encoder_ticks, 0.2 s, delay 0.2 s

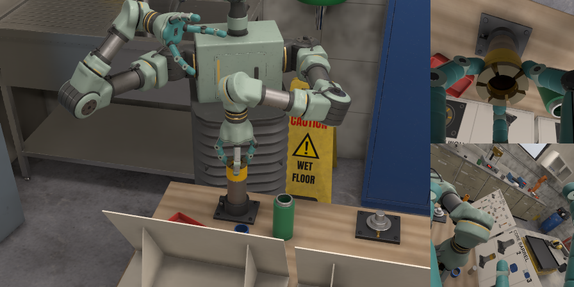R joints 90 48 -17 136 -123 92 -78, 380 -132 518, 67 74 -7, 74 -66 11, 142, tips 0 -82 147, 71 41 147, -71 41 147. L joints 91 3 -72 92 -142 139 152, 445 -54 171, 1 0 -100, -44 90 0, 50, tips 0 33 146, 31 -13 145, -27 -20 145. Torso joints 279. Camera 1808 -210 1151, -83 6 -55, 9 100 -2
3071,2590,1856,3599,650,3094,1161,142,0,-82,147,71,41,147,-71,41,147,3085,2087,1234,3100,430,3633,3780,50,0,33,146,31,-13,145,-27,-20,145,279

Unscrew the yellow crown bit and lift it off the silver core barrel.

3071,2590,1856,3600,650,3094,1162,142,0,-82,147,71,41,147,-71,41,147,3080,2091,1224,3108,442,3612,3732,51,0,35,146,32,-14,145,-28,-21,145,279
